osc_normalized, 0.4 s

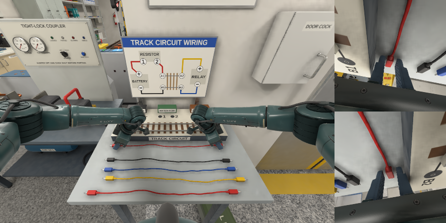R 505 -241 836, -1 -55 -84, 100 1 -1, 26. L 500 235 837, 0 56 -83, -100 -1 -1, 22. Base. Head 0 37. Camera 116 0 1318, 80 0 -60, 0 -100 0

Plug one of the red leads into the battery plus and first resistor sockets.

[-0.001, -0.005, -0.004, -0.002, -0.003, -0.002, 1.00, 0.004, 0.001, -0.004, 0.000, 0.000, 0.000, 1.00, 0.000, 0.000, 0.000, 0.000, 0.000]
